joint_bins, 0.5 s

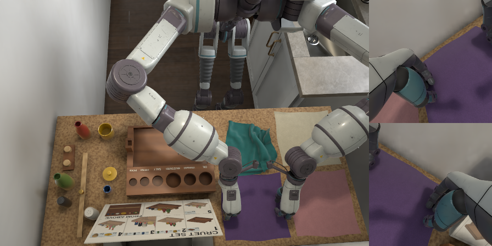R joints -53 146 64 99 56 -56 82, 825 -82 21, 0 1 -100, 100 -2 0, 20, tips 21 36 154, 30 77 154, 6 76 155. L joints 133 35 -124 99 59 -50 80, 828 120 21, -1 0 -100, -100 1 1, 16, tips 21 -41 153, 30 -78 155, 6 -76 154. Torso joints 439. Base. Camera 992 -303 1214, -40 4 -91, 3 100 3

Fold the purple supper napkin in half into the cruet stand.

129 128 128 129 129 128 127 0 130 142 124 128 120 125 128 123 126 128 129 128 129 127 128 129 0 129 117 125 128 135 126 128 132 126 128 128 128 128
